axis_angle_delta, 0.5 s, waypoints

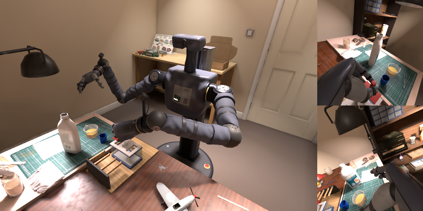R 488 -384 213, 40 76 -51, 89 -46 2, 96, tips 15 -12 123, 21 106 124, 4 106 125, -13 107 122, -28 104 102. L 596 -37 142, -35 -66 -67, -87 48 -2, 3, tips 16 -33 125, 17 -57 126, 6 -44 65, -10 -42 57, -22 -41 53. Base. Camera 995 459 593, -72 -52 -47, -60 80 4

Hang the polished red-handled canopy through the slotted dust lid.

right position: 0.0 0.0 0.0
left position: 0.0 0.0 -2.7; rotation: -0.36 0.29 0.89 0.1; gripper: 0.0; thumb: 0.1 -0.8 -0.2; index: 0.1 0.9 -0.3; middle: 0.0 0.0 0.0; ring: 0.0 0.0 0.0; little: 0.0 0.0 0.0
base: 0.0 0.0 0.0
